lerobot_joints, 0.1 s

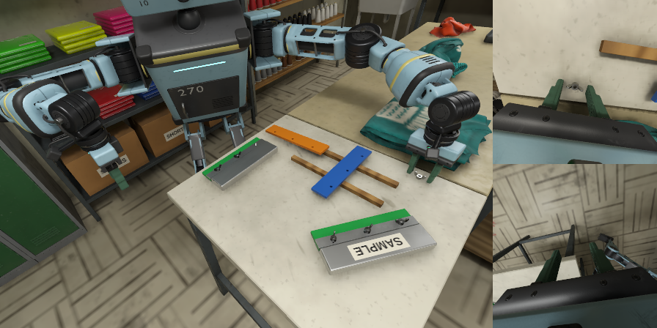R joints 130 58 -92 115 96 -93 -64, 472 -279 121, 1 0 -100, -86 -51 0, 55. L joints 127 48 -116 45 109 -76 -70, 615 543 18, 0 0 -100, -90 -44 0, 43. Torso joints 333. Base. Camera 1019 4 566, -74 9 -67, 21 97 -11
{"right_j1.pos": 130.1, "right_j2.pos": 58.0, "right_j3.pos": -91.8, "right_j4.pos": 114.6, "right_j5.pos": 95.6, "right_j6.pos": -92.6, "right_j7.pos": -64.2, "right_grip.pos": 50, "left_j1.pos": 126.6, "left_j2.pos": 48.2, "left_j3.pos": -116.4, "left_j4.pos": 45.0, "left_j5.pos": 108.6, "left_j6.pos": -75.9, "left_j7.pos": -70.1, "left_grip.pos": 39, "t1.pos": 332.8, "forward.pos": 0.0, "left.pos": 0.0, "turn_left.pos": 0.0}

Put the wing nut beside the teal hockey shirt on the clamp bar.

{"right_j1.pos": 130.1, "right_j2.pos": 58.0, "right_j3.pos": -91.8, "right_j4.pos": 114.6, "right_j5.pos": 95.6, "right_j6.pos": -92.6, "right_j7.pos": -64.2, "right_grip.pos": 50, "left_j1.pos": 126.8, "left_j2.pos": 48.3, "left_j3.pos": -116.4, "left_j4.pos": 45.2, "left_j5.pos": 108.4, "left_j6.pos": -76.1, "left_j7.pos": -70.0, "left_grip.pos": 39, "t1.pos": 332.8, "forward.pos": 0.0, "left.pos": 0.1, "turn_left.pos": 0.0}
